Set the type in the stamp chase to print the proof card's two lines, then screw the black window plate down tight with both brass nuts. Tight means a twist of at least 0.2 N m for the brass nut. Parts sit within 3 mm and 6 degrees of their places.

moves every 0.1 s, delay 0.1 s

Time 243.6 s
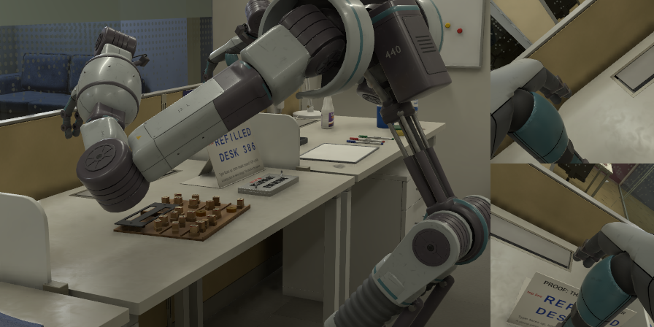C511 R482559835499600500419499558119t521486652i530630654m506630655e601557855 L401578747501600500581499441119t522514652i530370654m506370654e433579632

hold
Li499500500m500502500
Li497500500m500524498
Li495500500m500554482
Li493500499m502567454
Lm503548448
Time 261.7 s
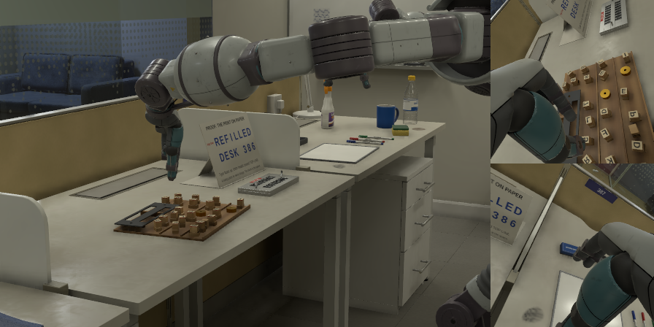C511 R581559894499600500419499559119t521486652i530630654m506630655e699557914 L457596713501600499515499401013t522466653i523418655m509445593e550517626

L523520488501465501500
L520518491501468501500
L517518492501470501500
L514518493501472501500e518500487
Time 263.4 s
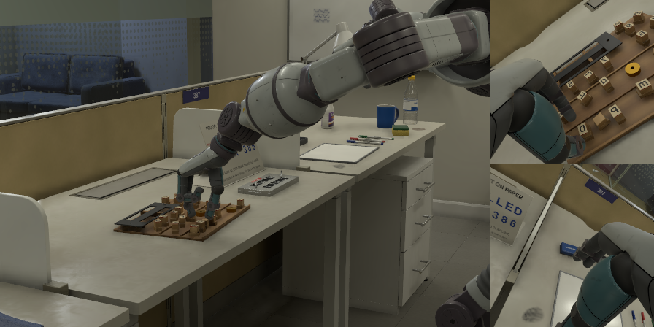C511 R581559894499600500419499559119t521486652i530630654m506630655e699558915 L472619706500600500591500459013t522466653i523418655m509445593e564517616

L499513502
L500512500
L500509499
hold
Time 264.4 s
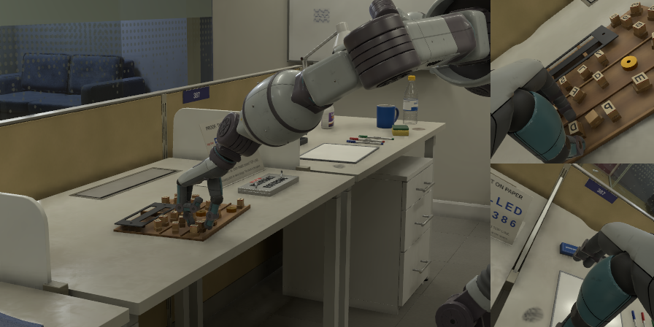C511 R581559894499600500419499559119t521486652i530630654m506630655e699558915 L472624707500600500591500459013t522466653i523418655m509445593e562518617

L501500500
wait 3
Lt500497500i500503500
Lt500495500i500505500
hold
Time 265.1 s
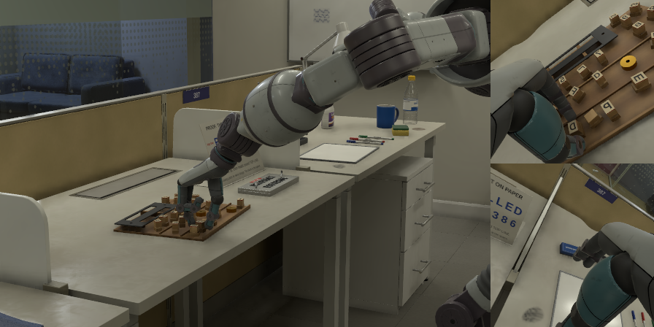C511 R581559894499600500419499559119t521486652i530630654m506630655e699558915 L472624707500600500591500459010t522463653i523421655m509445593e562518617

Lt500496500i501505500
Lt500497500i501505500
Lt500497500i501505500
Lt500498499i500503499
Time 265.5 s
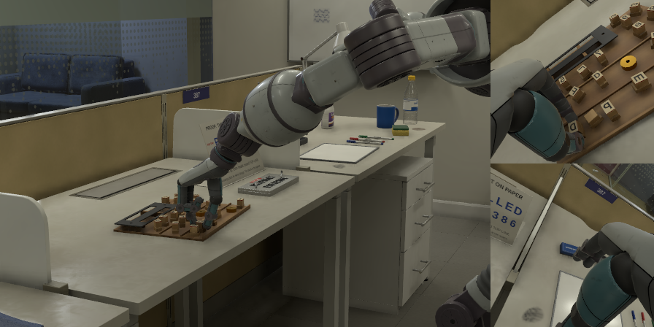C511 R581559894499600500419499559119t521486652i530630654m506630655e699558915 L472624707500600500591500459005t522461653i524425655m509445593e562518617

Lt501493498i501507497m500500497
Lt501487496i502512496m500501496
Lt501487496i502512496
Lt501487496i502512496m500500496
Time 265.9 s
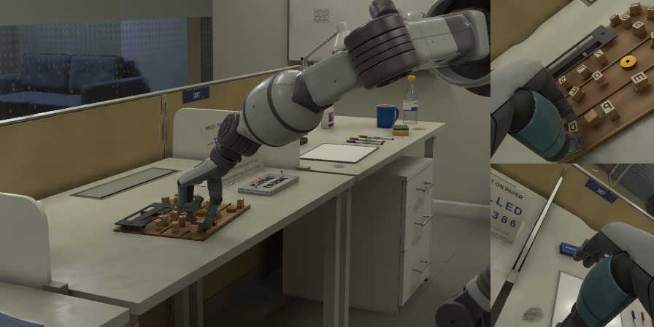C511 R581559894499600500419499559119t521486652i530630654m506630655e699558915 L472624707500600500591500459003t522459653i524426655m509446589e562518617

Lm500500496
Li502513496m500500496
Lm500500496
L500499500
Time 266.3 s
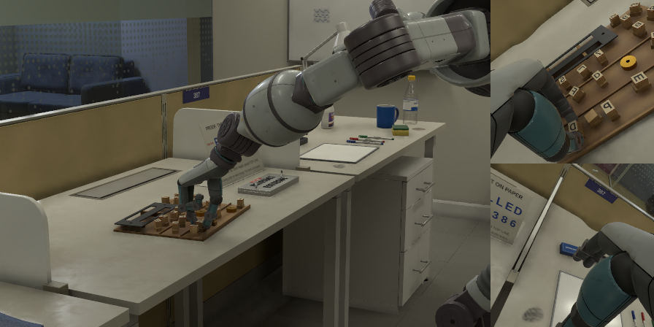C511 R581559894499600500419499559119t521486652i530630654m506630655e699558915 L472624707500600500591500459003t522459652i524426655m509446585e562518617

Lm500500496
L500496500
L500492500m500500497
L500484502
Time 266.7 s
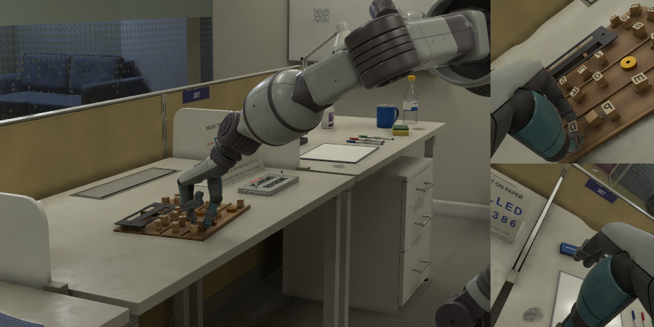C511 R581559894499600500419499559119t521486652i530630654m506630655e699558915 L472623707500600500591500459003t522459652i524426655m509446581e563517617

L501476505500500499500m500499498
L504473515
L509477532499500499500
L513485549498500500500
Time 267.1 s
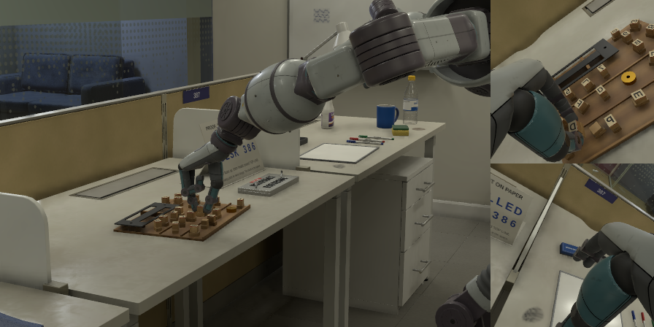C511 R581559894499600500419499559119t521486652i530630654m506630655e699558915 L474613713500600500591500459003t522459652i524426655m509445579e563517617

L516491561497500499500
L518494567496499499500e459505533
L519495569496499499500e454503539
L518495569496499500500e453502546
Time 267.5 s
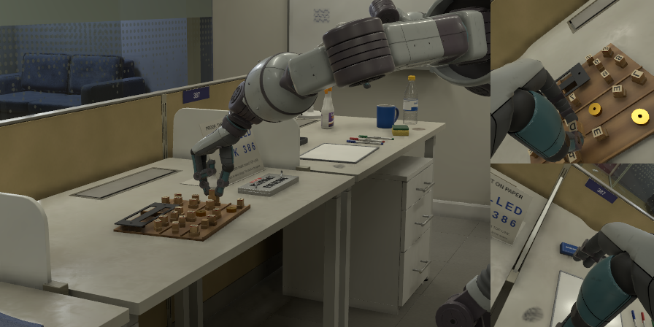C511 R580559894499600501419499559119t521486652i530630654m506630655e699557915 L481610739501600495592497460003t522459652i524426655m509445579e548519629

L518496569496500500500e453501551
L519496569496500499500
L519496569496500499500
L519496569496499499500
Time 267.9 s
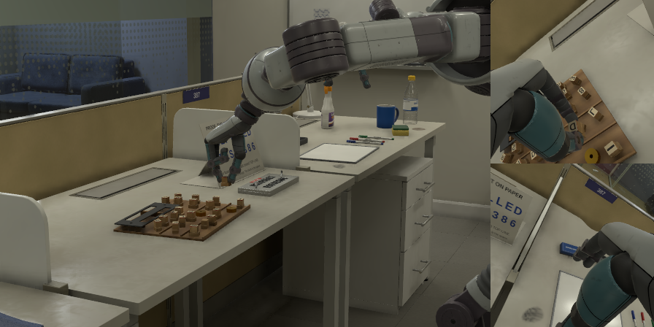C511 R581559894499600500419499559119t521486652i530630654m506630655e699557914 L488608766502599490592494460003t522459652i524426655m509445579e529520651

L519496569496499500500e463503567
L519496569497499500500e467499571
L519496569497500500500t503488497m500499500e472499574
L518498566496500499500e477500573
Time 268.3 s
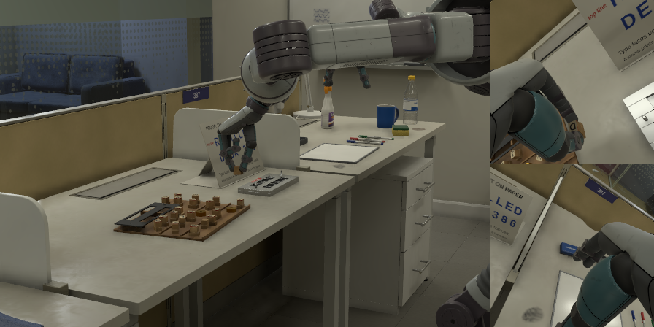C511 R581559894499600501419499559119t521486652i530630654m506630655e699557914 L495607793503599485592491462003t522459652i524426655m509445579e515520679

L517500562497500499500e483502569
L515506552498500500500
L511512539
L507516523
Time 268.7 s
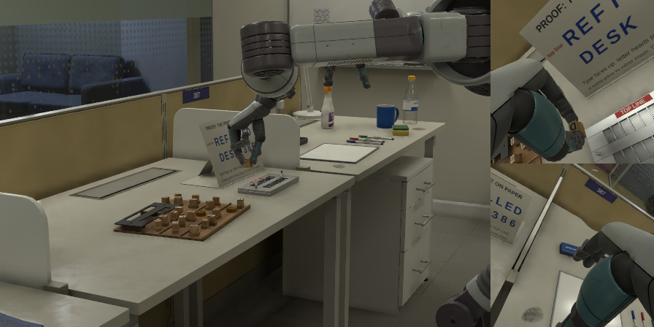C511 R581559894499600500419499559119t521486652i530630654m506630655e699557915 L501609815504598481592489462004t523459653i524426655m509444579e510522703

L503515509500500500500
L500510501
hold
hold
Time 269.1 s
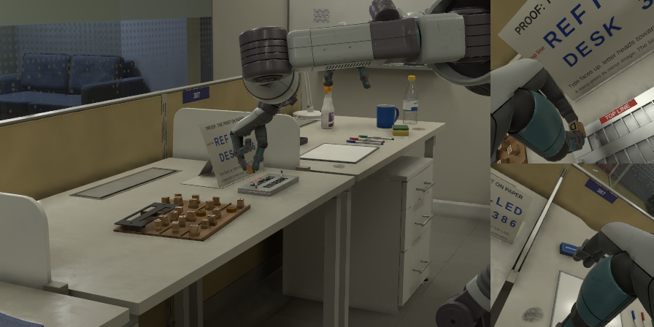C511 R581559894499600500419499559119t521486652i530630654m506630655e699557914 L502614817504598481592489462004t523459653i524426655m509444579e510525706

L500500500
hold
L501501500
L503503499
L506505497500500501500
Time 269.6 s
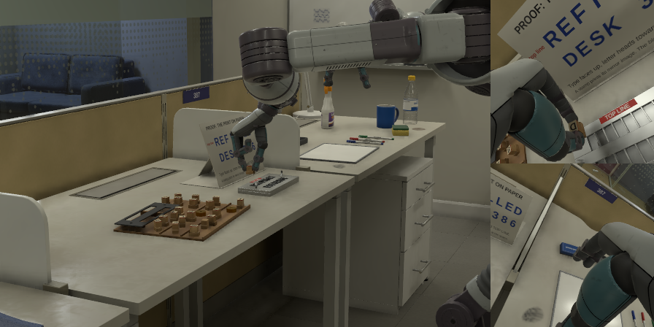C511 R581559894499600500419499559119t521486652i530630654m506630655e699557914 L502614817504598481592489462004t523459653i524426655m509444579e510525706

L508506496e500499500
L508505497500500501500e500499502
hold
hold
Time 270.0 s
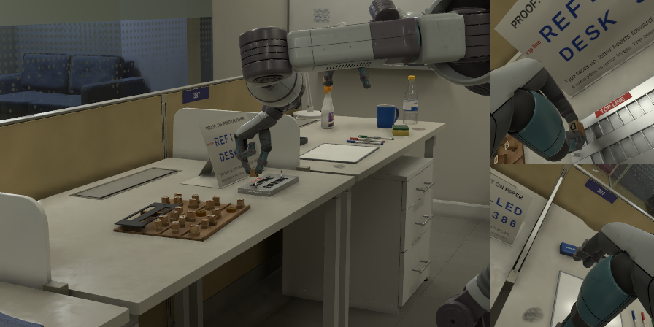C511 R581559894499600500419499559119t521486652i530630654m506630655e699557914 L505616816502598481592491462004t523459653i524426655m509444579e510526706

hold
L500501499
L500502499499500500500
L499503499
L499504499
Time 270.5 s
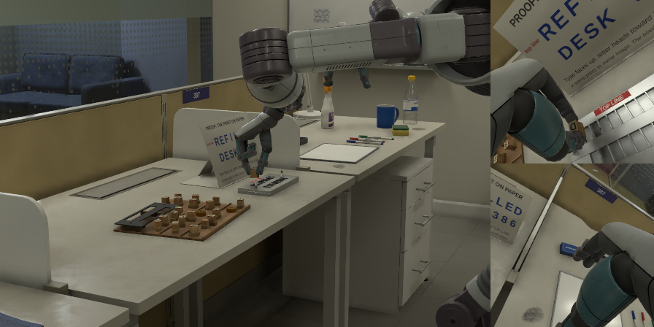C511 R581559894499600500419499559119t521486652i530630654m506630655e699557914 L505616816502598480592490462004t523459653i524426655m509444579e510526707

L500506499
L500506499
L500506499500500501500
L500506499
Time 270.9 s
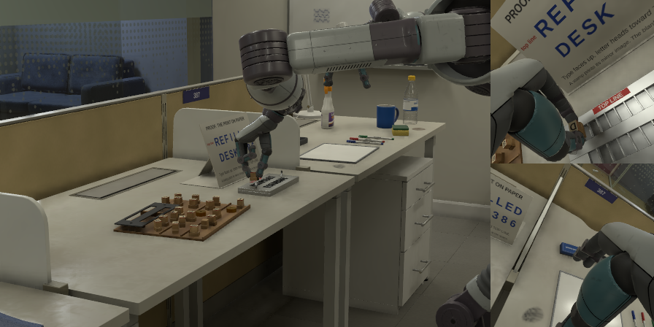C511 R581559894499600500419499559119t521486652i530630654m506630655e699557914 L505619815502598480592490462004t523459653i524426655m509444579e510527707

L501506499
L500506500
L500505500
L500504501
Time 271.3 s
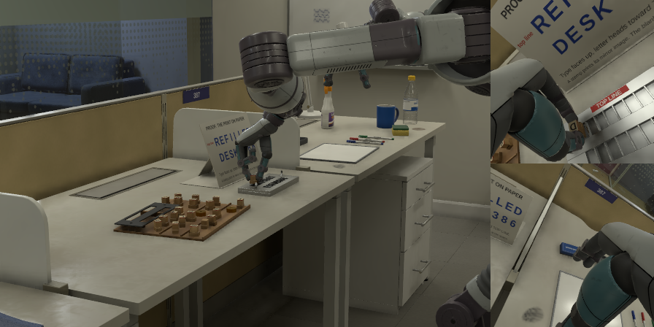C511 R581559894499600500419499559119t521486652i530630654m506630655e699557914 L505621815501598480592491462004t523459653i524426655m509444579e510528707

L499502502501500500500
L499501501505500500500
L500501498510500501500
L500503495512500501500
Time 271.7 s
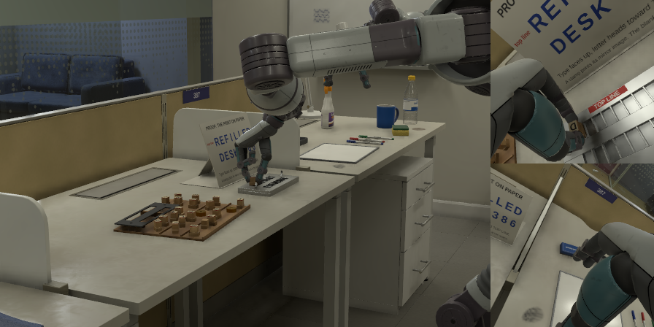C511 R581559894499600500419499559119t521486652i530630654m506630655e699557914 L505622816501599484592493462004t523459653i524426655m509444579e511530704

L500504494511500500500
L500504496507500499500
L500502498504500499500
L500501500e500497497
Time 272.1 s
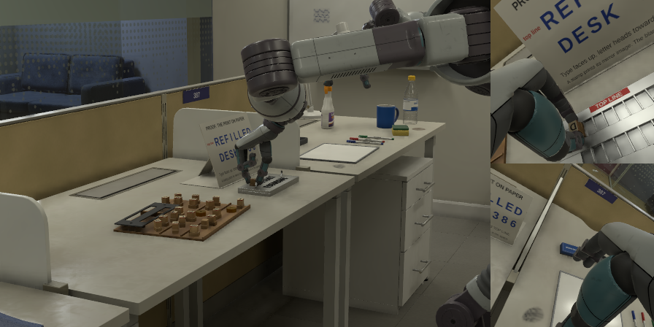C511 R581559894499600500419499559119t521486652i530630654m506630655e699557914 L505623814501600496592497462004t523459653i524426655m509444579e512532696

hold
hold
hold
hold
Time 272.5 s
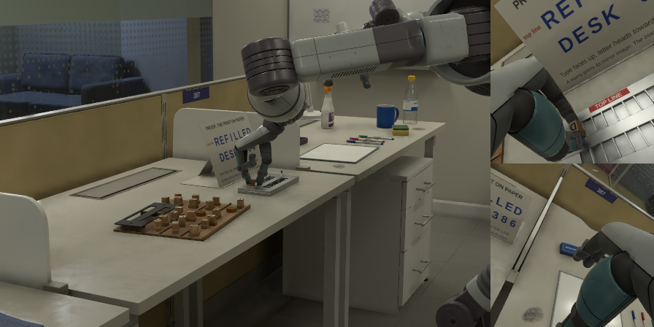C511 R581559894499600500419499559119t521486652i530630654m506630655e699557914 L505623814502600497592498462004t523459653i524426655m509444579e512531696

Lt501493498i501507498
Lt500499500i500501500
Lt500501500i500499500
hold
Lt500501500i500499500
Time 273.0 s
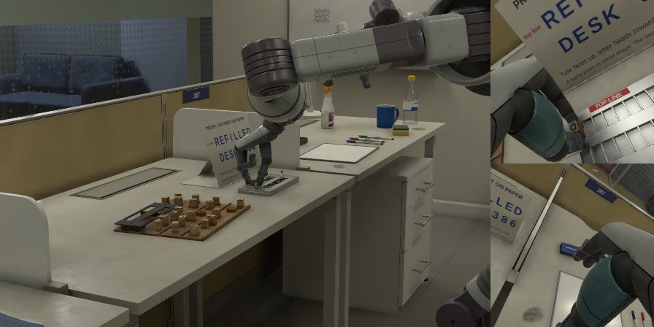C511 R581559894499600500419499559119t521486652i530630654m506630655e699557914 L505623814502600497592498462006t522461653i524425655m509444579e512531696

Lt500501500
Lt500504500i499496500
Lt500506500i499493500m500502504
Lm500501504
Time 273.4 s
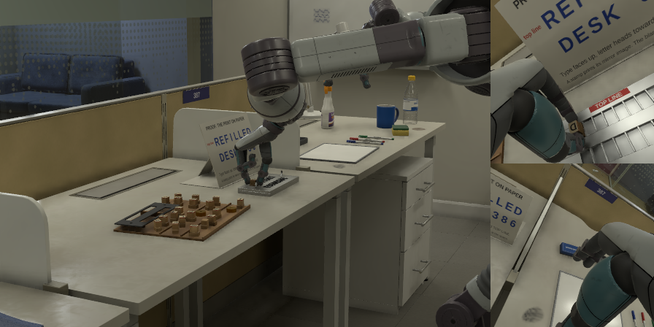C511 R581559894499600500419499559119t521486652i530630654m506630655e699557914 L505623814502600497592498462010t522463653i524422655m509444579e512531696

Lt499502500m500500507
Lm500500505
Lm500503506
Lm500502505
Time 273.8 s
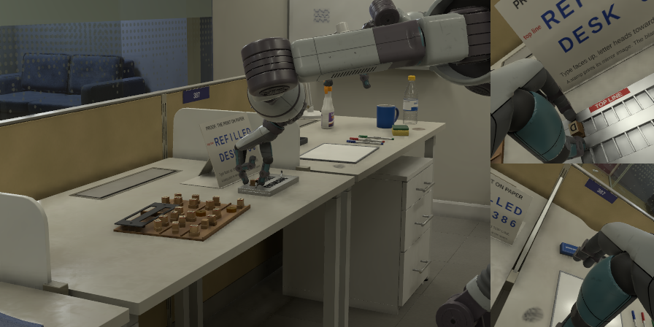C511 R581559894499600500419499559119t521486652i530630654m506630655e699557914 L505623814502600497592498462015t521467653i523417655m509445586e512531696

Lm500500506
L501500500
Lm500499502
hold
